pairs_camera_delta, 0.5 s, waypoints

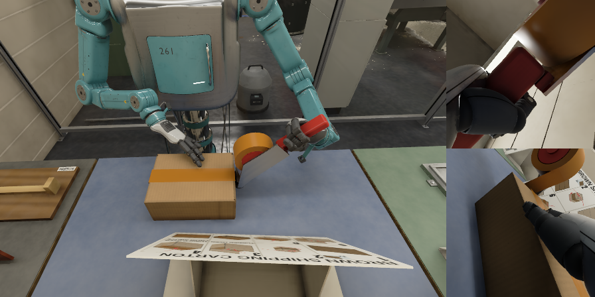R -143 34 742, 11 87 49, 76 24 -60, 30, tips 55 104 75, 27 144 96, 4 154 102. L 177 -1 494, -22 51 -83, 72 66 21, 0, tips 38 -72 96, 20 -36 77, 5 -38 77. Base. Camera 616, -2 -70 -71

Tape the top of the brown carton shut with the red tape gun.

R: position x=-2 y=+5 z=+7 rotation rx=+1.6 ry=-1.8 rz=+1.5 grip=-15 thumb thumb_x=+0 thumb_y=+0 thumb_z=+0 index index_x=+2 index_y=-7 index_z=+7 middle middle_x=+3 middle_y=-3 middle_z=+3 | L: position x=+8 y=+2 z=+2 rotation rx=+0.7 ry=-6.7 rz=+3.6 thumb thumb_x=-3 thumb_y=-13 thumb_z=-12 index index_x=+0 index_y=+2 index_z=-6 middle middle_x=+0 middle_y=+1 middle_z=-9 | base forward=+0 left=+0 turn_left=+0.0
